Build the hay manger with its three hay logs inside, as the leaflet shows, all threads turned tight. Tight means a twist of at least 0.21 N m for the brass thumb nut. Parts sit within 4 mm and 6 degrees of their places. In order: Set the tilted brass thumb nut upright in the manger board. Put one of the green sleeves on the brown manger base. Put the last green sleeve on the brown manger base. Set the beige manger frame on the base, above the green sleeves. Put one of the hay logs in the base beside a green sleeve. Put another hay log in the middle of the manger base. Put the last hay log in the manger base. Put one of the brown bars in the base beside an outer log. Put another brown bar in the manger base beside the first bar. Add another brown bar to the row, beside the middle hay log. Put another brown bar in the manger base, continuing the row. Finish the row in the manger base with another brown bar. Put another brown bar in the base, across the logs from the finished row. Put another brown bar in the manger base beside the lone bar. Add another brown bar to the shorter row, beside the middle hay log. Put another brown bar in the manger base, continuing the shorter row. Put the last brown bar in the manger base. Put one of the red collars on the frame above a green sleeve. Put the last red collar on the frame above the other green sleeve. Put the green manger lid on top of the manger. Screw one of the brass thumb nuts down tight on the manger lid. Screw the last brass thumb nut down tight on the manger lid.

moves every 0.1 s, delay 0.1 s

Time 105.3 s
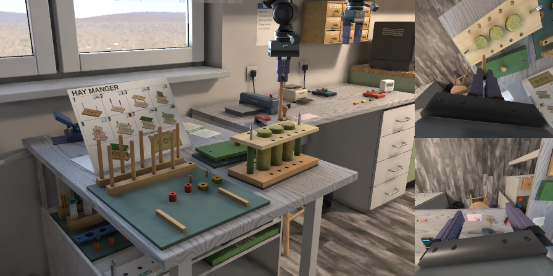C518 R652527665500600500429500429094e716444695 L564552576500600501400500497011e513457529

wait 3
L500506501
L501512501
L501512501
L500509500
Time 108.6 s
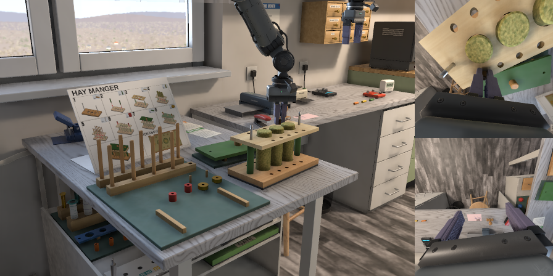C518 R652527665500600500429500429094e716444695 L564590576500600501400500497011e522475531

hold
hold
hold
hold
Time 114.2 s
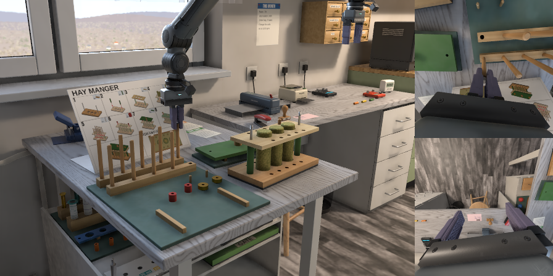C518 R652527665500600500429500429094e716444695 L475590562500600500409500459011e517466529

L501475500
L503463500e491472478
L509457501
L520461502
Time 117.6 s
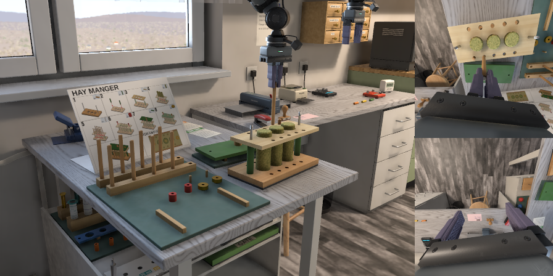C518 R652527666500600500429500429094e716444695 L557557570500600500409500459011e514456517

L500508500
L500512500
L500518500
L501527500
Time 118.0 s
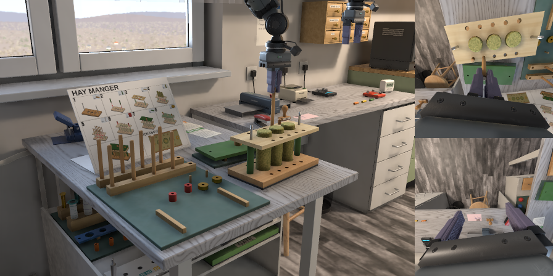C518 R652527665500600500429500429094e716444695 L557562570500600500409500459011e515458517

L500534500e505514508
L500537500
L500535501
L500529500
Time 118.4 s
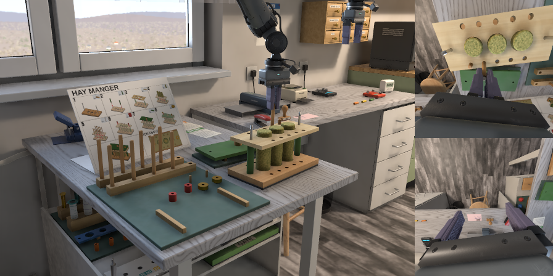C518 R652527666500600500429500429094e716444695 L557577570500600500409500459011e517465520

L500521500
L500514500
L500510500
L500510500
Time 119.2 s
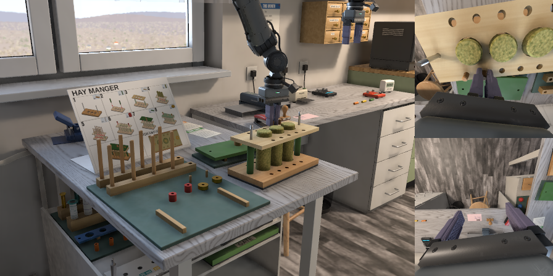C518 R652527665500600500429500429094e716444695 L557590570500600500409500459011e520472522

L500501500
hold
hold
L500500500
hold
hold
hold
L500500500500500500510
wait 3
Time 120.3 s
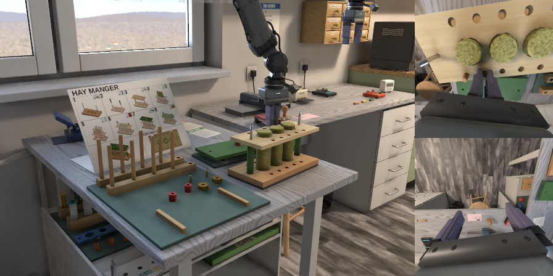C518 R652527665500600500429500429094e716444695 L557590570500600500409500459014e520472522

hold
hold
hold
hold
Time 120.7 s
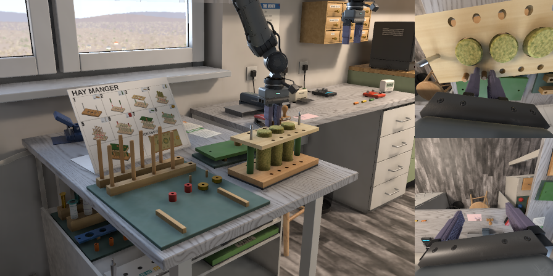C518 R652527665500600500429500429094e716444695 L557590570500600500409500459021e520472522

L500498500
L500490500
L498481499
L491477496
L483479493499500500509
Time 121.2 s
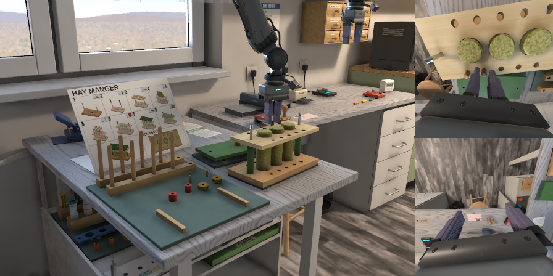C518 R652527665500600500429500429094e716444695 L557587570500600500409500459021e520470521

L471487488499499500500
L461494484500498500500
L453496480500498500500e498480477
L450497480500498500500e498479479
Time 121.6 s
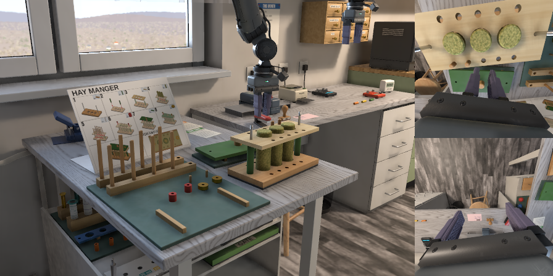C518 R652527666500600500429500429094e716444695 L544579565500600500410500457029e518463512

L450497480500498500500e500482481
L450497479500497500500e501485483
L450497479500497500500
L449497479500498500500
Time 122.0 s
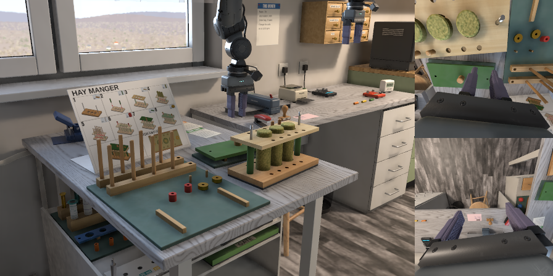C518 R652527665500600500429500429094e716444694 L522578556500600500411500454030e517455504

L449497480500498500500
L450497480500498500500
L450497479500497500500
L451497479
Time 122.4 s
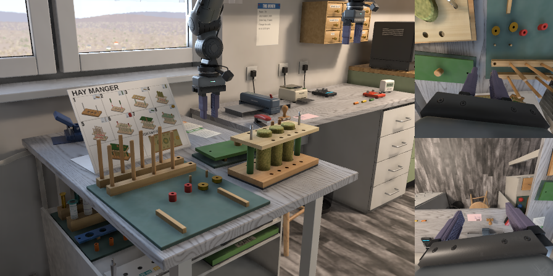C518 R652527665500600500429500429094e716444695 L500577548500600500413500451030e517452501

L455497481500498500500e496497509
L461498484e496500511
L470502489500499501500e497505511
L480507491
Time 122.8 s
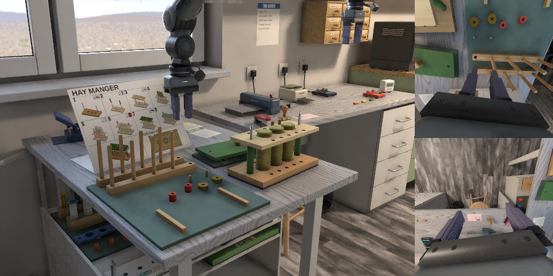C518 R652527665500600500429500429094e716444694 L479575540501600500414501449030e516452504

L489510495500499500500
L495511498
L499508500
hold
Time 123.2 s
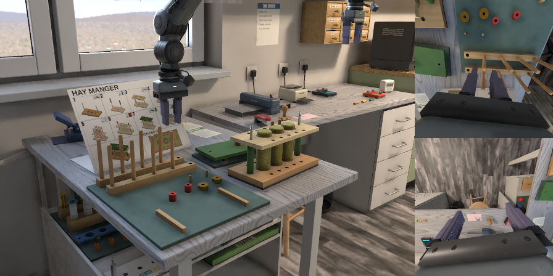C518 R652527665500600500429500429094e716444695 L473579537501600500415501448030e516455508

hold
hold
hold
L499507500
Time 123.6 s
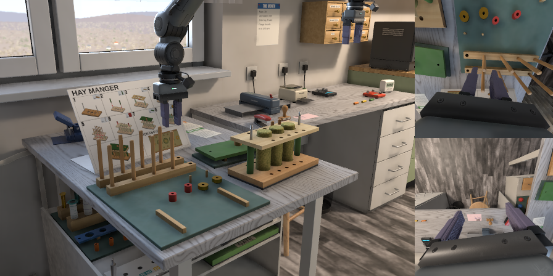C518 R652527665500600500429500429094e716444695 L473580537500600500415501447030e516456509

L499514500
L501518501
L500517500
L500514499
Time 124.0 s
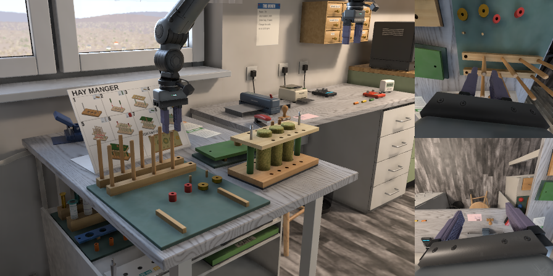C518 R652527665500600500429500429094e716444695 L473586537501600500415501447030e516459512

L500509500
L500505500
hold
hold
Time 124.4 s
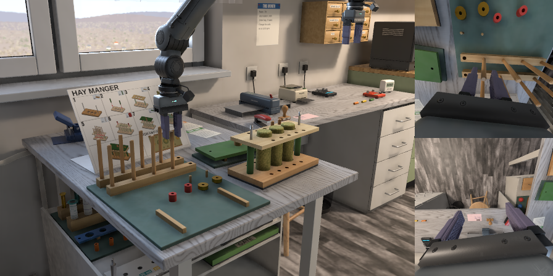C518 R652527665500600500429500429094e716444695 L473590537501600500415501447030e517463515

L500499500500500500470
hold
hold
hold
hold
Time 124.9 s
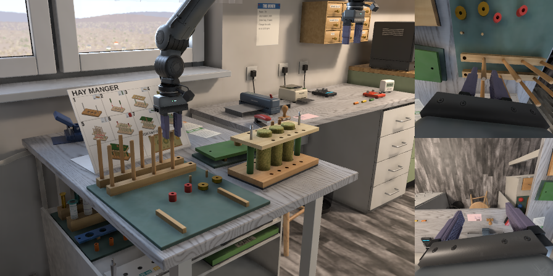C518 R652527665500600500429500429094e716444695 L473589537501600500415501447030e517463515

hold
hold
hold
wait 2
L500489500
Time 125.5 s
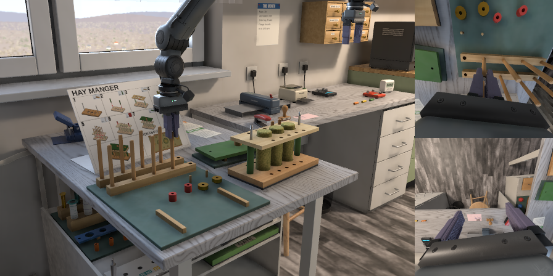C518 R652527665500600500429500429094e716444694 L473589537500600500415501447011e517463515

L500476500
L502464500
L508457502500500500500
L518460506
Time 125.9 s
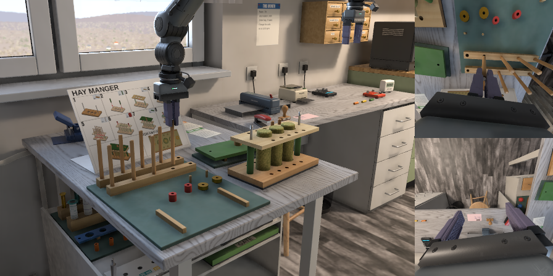C518 R652527665500600500429500429094e716444694 L474580537500600500415500447011e516456508

L529468510e503477477
L540476515
L546482517
L549485517
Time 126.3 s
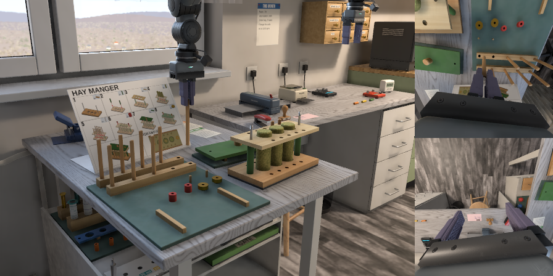C518 R652527665500600500429500429094e716444694 L488564542499600500415500447011e518445496

L550485517
L549484517
L548485517
L549485517
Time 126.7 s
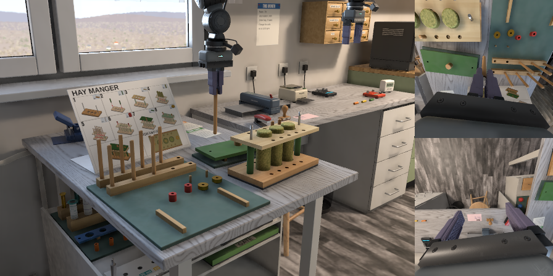C518 R652527665500600500429500429094e716444695 L510557549500600500415500447011e520443491

L549485518
L549487518e494503513
L549489518e491504518
L545490516
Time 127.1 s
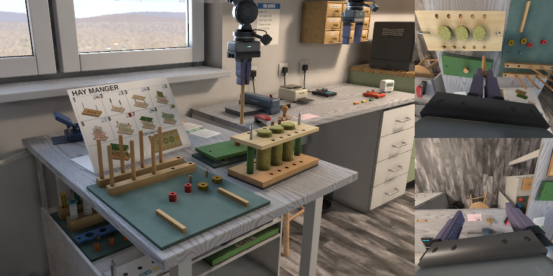C518 R652527665500600500429500429094e716444695 L529551556500600500415500447011e519443493

L539492514
L529499510
L520505507
L511510504
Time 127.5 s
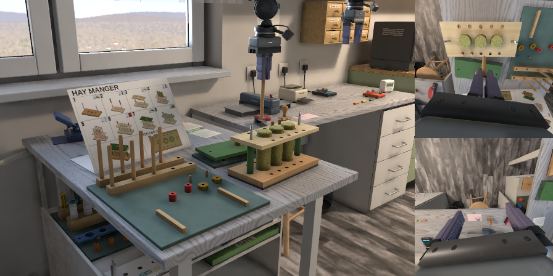C518 R652527666500600500429500429094e716444695 L547549562500600500415500447011e516447502

L504512501
L500508500
hold
hold
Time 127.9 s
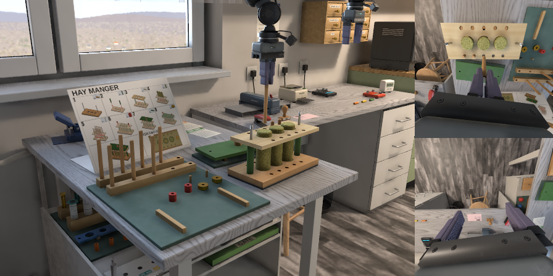C518 R652527665500600500429500429094e716444695 L549553563500600500415500447011e516450505

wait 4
L500506501
L501512501
L501512501
L500509500
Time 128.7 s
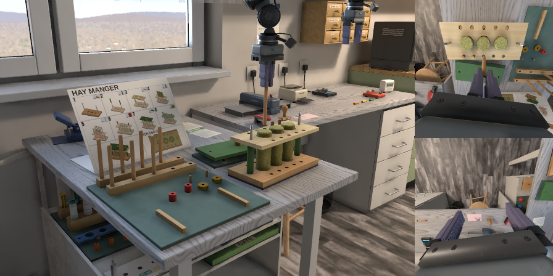C518 R652527665500600500429500429094e716444695 L549555563500600500415500447011e516451506

L500507500
L500507500
L500512500
L500519500
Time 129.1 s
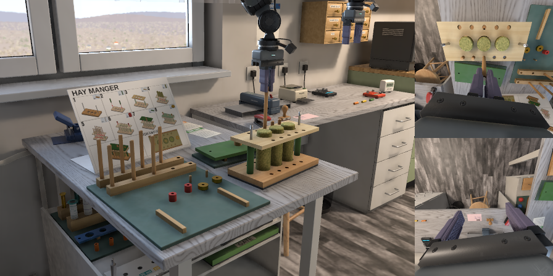C518 R652527665500600500429500429094e716444695 L549559563500600500415500447011e516453506

L501528500e501511509
L501534500
L500536500
L500535500
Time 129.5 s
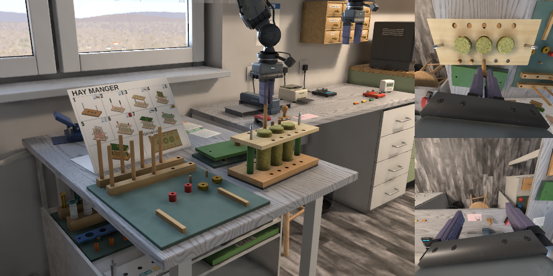C518 R652527666500600500429500429094e716444695 L550571563500600500415500447011e517458510

L500528501
L500521500
L500514499
L500510500
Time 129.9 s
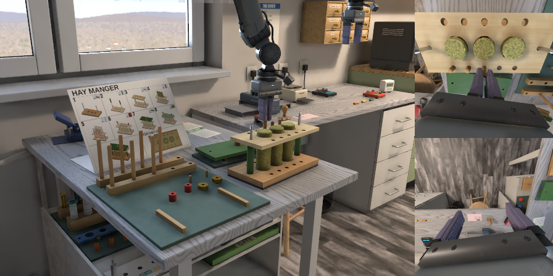C518 R652527666500600500429500429094e716444695 L550583563500600500415500448011e518465513

L500510501
L500511500
L500509500e500503506
L500507500
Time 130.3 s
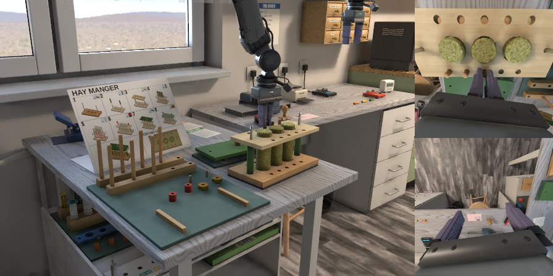C518 R652527665500600500429500429094e716444695 L549588563500600500415500447011e519468514

hold
hold
L500501499500500500510
hold
hold
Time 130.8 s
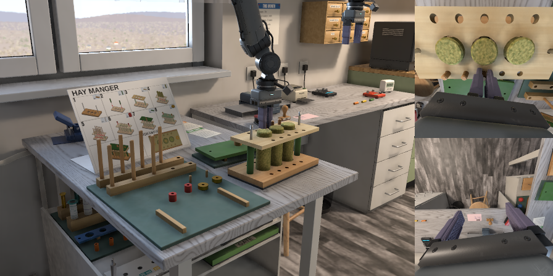C518 R652527665500600500429500429094e716444695 L549590563500600500415500447011e519468516

hold
hold
hold
hold
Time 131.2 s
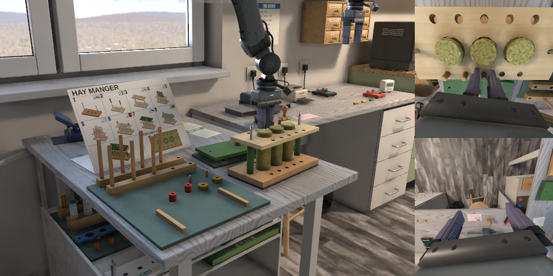C518 R652527665500600500429500429094e716444695 L550590563500600500415500447021e519468516

hold
L500489500
L498479500
L491477499
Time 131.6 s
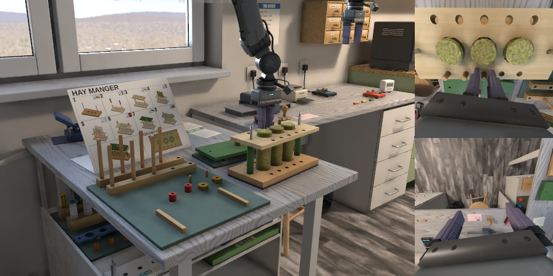C518 R652527666500600500429500429094e716444695 L550588563500600500415500447021e519467515

L483480498500500500509
L470486495
L458493493
L450496492
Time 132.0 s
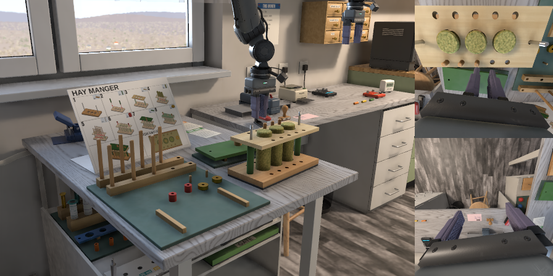C518 R652527665500600500429500429094e716444694 L544580562500600501415500448021e517461509

L448497492e497486495
L447497492
L447497492
L447497491
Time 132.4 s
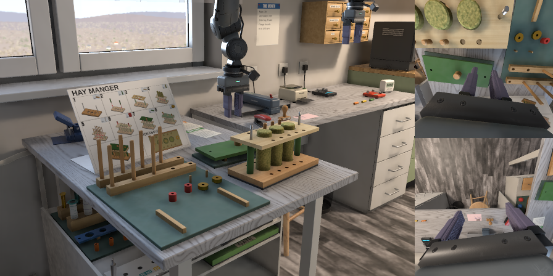C518 R652527666500600500429500429094e716444694 L519578559500600500415500448030e516455506

L447497492
L447497492
L447497492
L447496492
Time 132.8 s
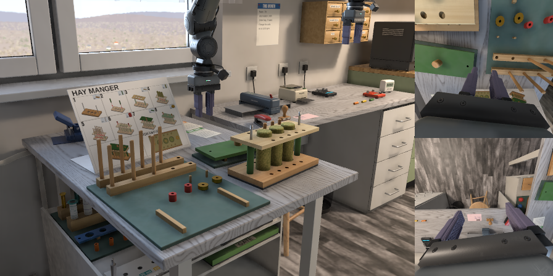C518 R652527665500600500429500429094e716444695 L495577555500600500415500448030e516453508

L448496492e493501523
L453497493e495503524
L459498495e497507524
L470503494
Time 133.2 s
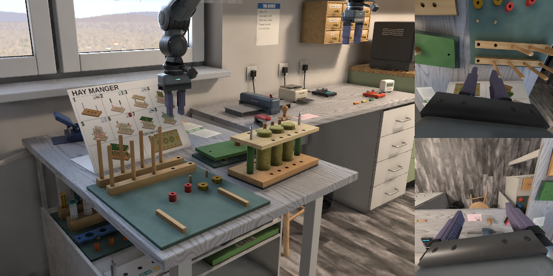C518 R652527665500600500429500429094e716444695 L473575552500600501415501448030e514454517

L478507496
L488511498
L496512500
L499507500
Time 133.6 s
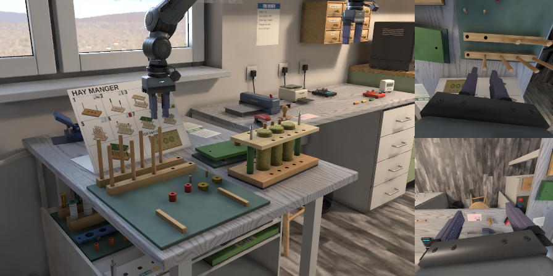C518 R652527665500600500429500429094e716444695 L463578551500600501415501448030e514460526

hold
hold
hold
hold
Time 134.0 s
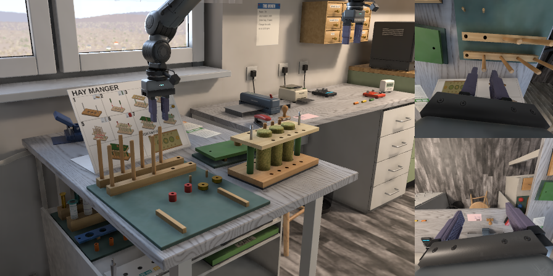C518 R652527665500600500429500429094e716444695 L462580551500600500415500448030e515461527

L499507500
L498514500
L500518500
L500518500
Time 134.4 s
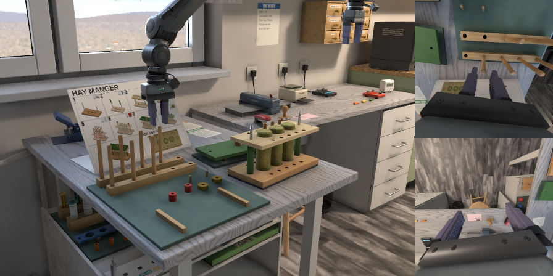C518 R652527666500600500429500429094e716444695 L462584551500600500415500448030e516464530

L499514500
L500510500
L500506500
L499502500
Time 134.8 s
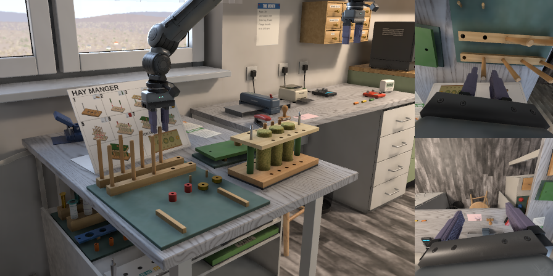C518 R652527665500600500429500429094e716444695 L462590551500600500415500448030e520471537

hold
L500500499500500500470
hold
L500500500
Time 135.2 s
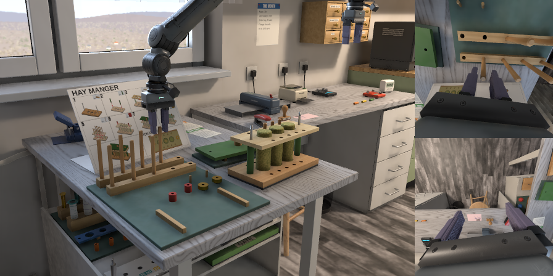C518 R652527665500600500429500429094e716444695 L462590551500600500415500448030e520472538

hold
hold
hold
hold
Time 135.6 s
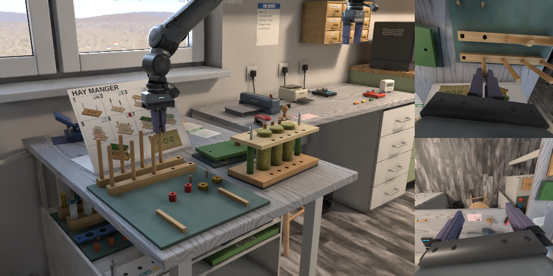C518 R652527665500600500429500429094e716444695 L462590551500600500415500448011e520472538

hold
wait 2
L500489500
L501476500
L502462500
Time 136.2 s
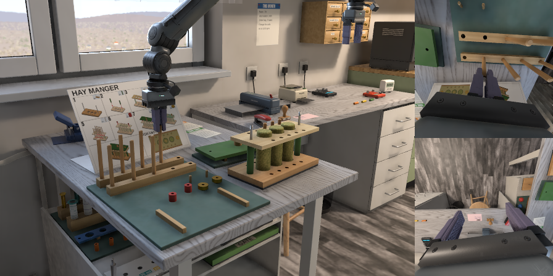C518 R653527666500600500429500429094e716444695 L462587551500600500415500447011e519470536

L509456501
L520460502e493463459
L531469502
L543478503
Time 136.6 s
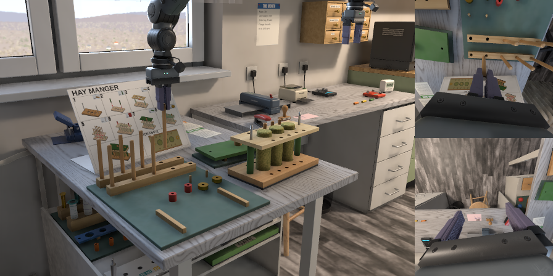C518 R652527665500600500429500429094e716444694 L468569551499600500415500448011e513453517

L550483504
L553485505
L553486505
L553486505
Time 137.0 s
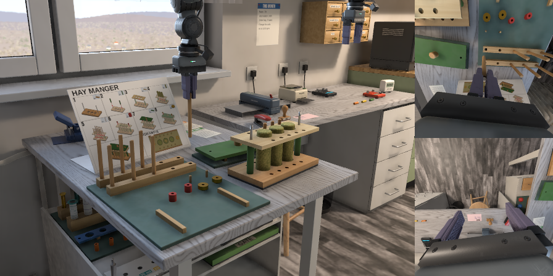C518 R652527665500600500429500429094e716444695 L490561552499600500415500448011e516446502

L553486505
L553486505
L553487504e503494492
L552486504
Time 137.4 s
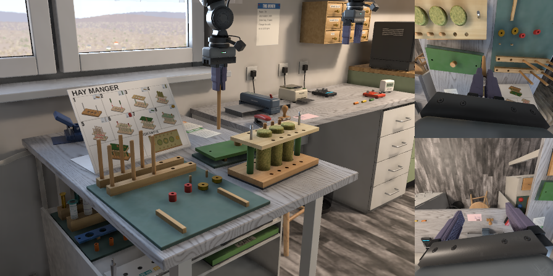C518 R652527665500600500429500429094e716444695 L513555554500600500415500448011e519443494

L551486504
L547488504
L539490504
L528497503
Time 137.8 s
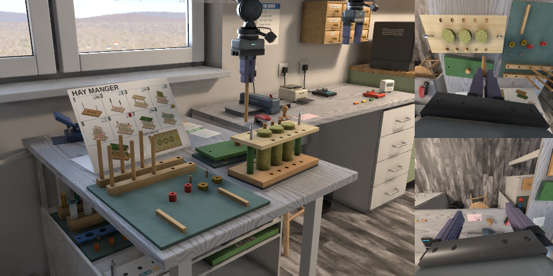C518 R652527665500600500429500429094e716444695 L534549555500600500415500448011e519442493

L520504501
L512509501
L504511501
L500508500
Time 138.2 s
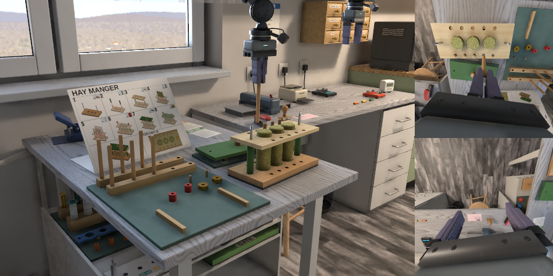C518 R652527665500600500429500429094e716444695 L542551556500600500415500448011e518445495

hold
hold
hold
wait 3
L500506501
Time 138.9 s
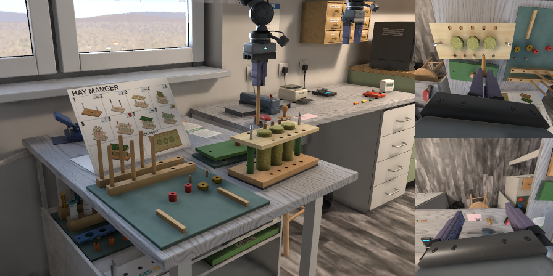C518 R652527665500600500429500429094e716444695 L542553556500600500415500448011e518446496

L500512501499500501500
L501512501
L501509500
L500508500
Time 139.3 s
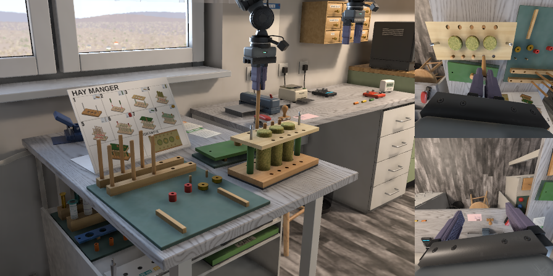C518 R652527666500600500429500429094e716444695 L542556556499600499415499448011e518448498

L500508500
L500512500
L500519500
L500527500e498510510
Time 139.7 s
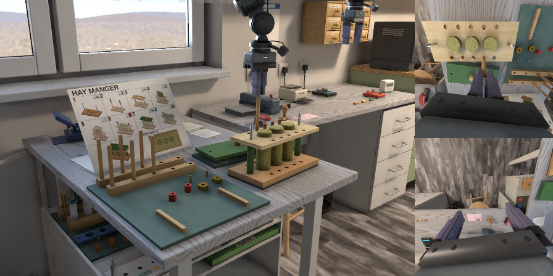C518 R652527666500600500429500429094e716444695 L542560556499600499415499448011e518450499

L500534500
L499536500
L500535500
L500529500
